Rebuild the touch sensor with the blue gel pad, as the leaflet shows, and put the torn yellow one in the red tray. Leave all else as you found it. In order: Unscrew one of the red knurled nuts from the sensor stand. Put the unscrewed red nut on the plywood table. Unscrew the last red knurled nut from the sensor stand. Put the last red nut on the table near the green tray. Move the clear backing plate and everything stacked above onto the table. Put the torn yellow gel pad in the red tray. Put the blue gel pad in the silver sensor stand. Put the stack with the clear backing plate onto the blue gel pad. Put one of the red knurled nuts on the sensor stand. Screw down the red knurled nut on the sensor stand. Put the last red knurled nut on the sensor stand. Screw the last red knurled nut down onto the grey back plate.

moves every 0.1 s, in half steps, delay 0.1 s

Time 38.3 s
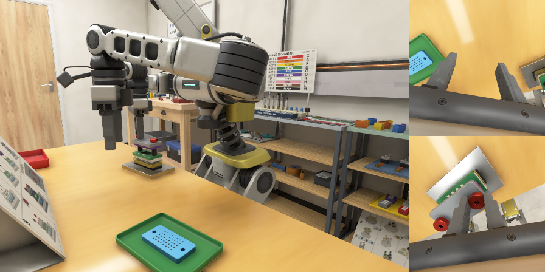C512 R449546450500600500441500581022e402501503 L453534382500600500488500599060e517495352

R498502500500392500500
R498502500500392500500
R499502498500392500500e500500498
R500502498500390500500
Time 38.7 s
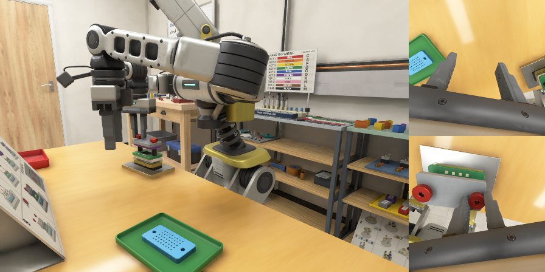C512 R449546450500600500402500522022e402503503 L453534382500600500488500599060e517495352

R500502498500394500500
R500502498500410500500
R500502498500430500500
R500502498500460500500
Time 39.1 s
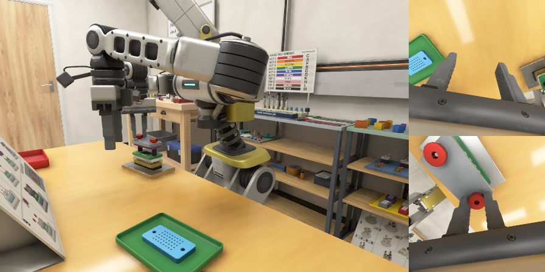C512 R449546450500600500412500452022e402504503 L453534382500600500488500599060e517495352

hold
hold
R500500500500500500500
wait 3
R500500500500518500516
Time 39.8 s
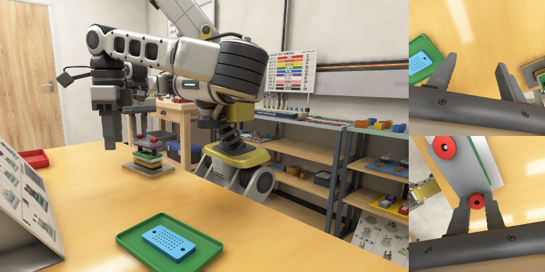C512 R449546450500600500419500442022e402504502 L453534382500600500488500599060e517495352

R500500498500540500500
R500500500500570500500
R500500500500596500500
R500500500500608500500
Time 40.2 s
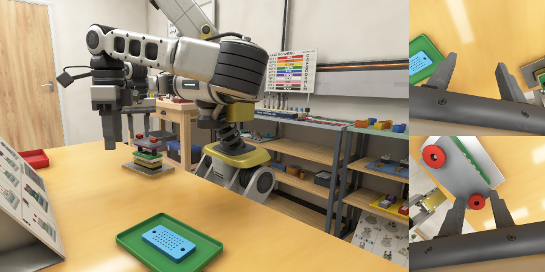C512 R449546450500600500405500468038e402504502 L453534382500600500488500599060e517495352

R500500500500610500500
R500500500500610500500
R500500500500610500500e497490503
R500500500500610500500
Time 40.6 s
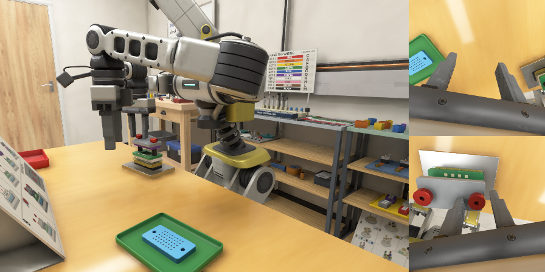C512 R449546450500600500412500548038e402503503 L453534382500600500488500599060e517495352

R500500500500610500500
R500500500500610500500
R500500500500612500500e499486504
R500500500500612500500
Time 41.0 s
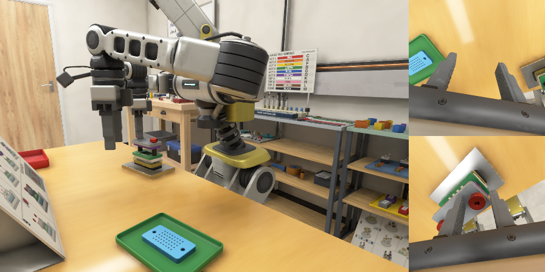C512 R449546450500600500476500597038e401501503 L453534382500600500488500599060e517495352

R500500500500610500500
R500500500500610500500
R500500500500610500500
R502500500500610500500
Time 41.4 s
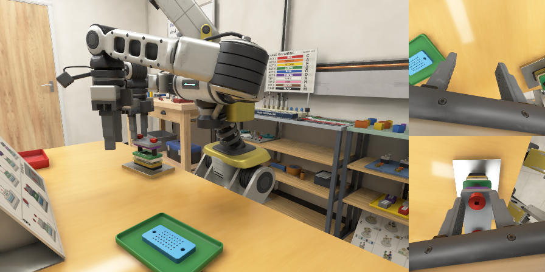C512 R449546450500600500556500583038e401498504 L453534382500600500488500599060e517495352

R500500500500610500500e502486499
R500500500500610500500
R500500500500610498500
R500500500500610498500
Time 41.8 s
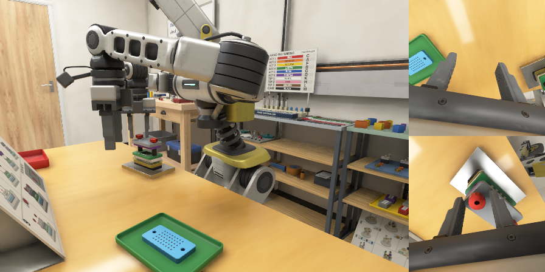C512 R449546450499600500599501514038e402496504 L453534382500600500488500599060e517495352

R500500500500612500500e501480502
R500500500500612500500
R500500500500610500500
R500500500500610500500
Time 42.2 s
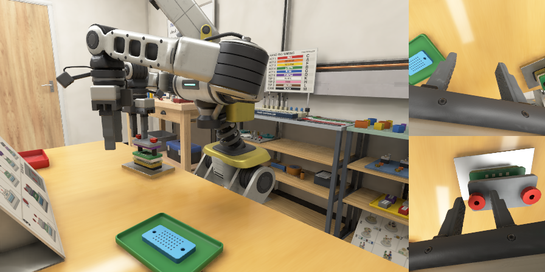C512 R449546450500600500577500436038e402493504 L453534382500600500488500599060e517495352

R500500500500606500500
R500500500500590500500
R500500500500566500462
R500500500500512500500
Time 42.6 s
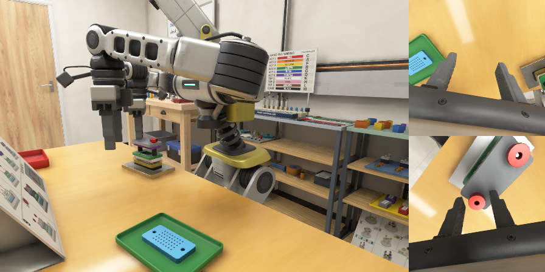C512 R449546450500600500511500401038e402491504 L453534382500600500488500599060e517495352

R500500500500458500500
R500500500500420500500
R500500500500400500500e500506498
R500500500500394500500
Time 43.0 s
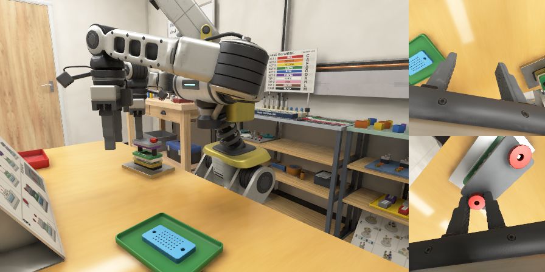C512 R449546450500600500530500405023e402492504 L453534382500600500488500599060e517495352

R500500500500392500500
R500500500500392500500
R500500500500392500500
R500500500500392500500
